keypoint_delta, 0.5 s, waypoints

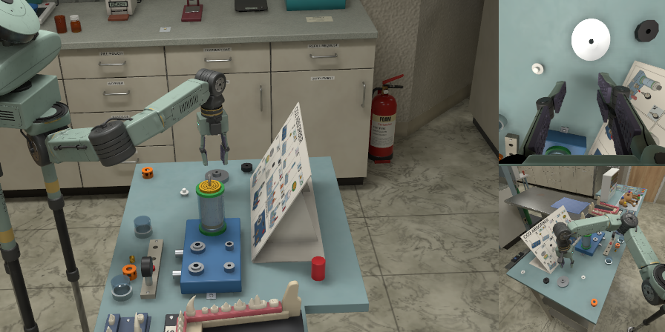R -135 978 1733, -1 100 -1, 96 1 28, 46. Base. Camera 1090, -2 50 86, 100 3 0

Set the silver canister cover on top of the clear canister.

R498554560497501501506500503 B500500500
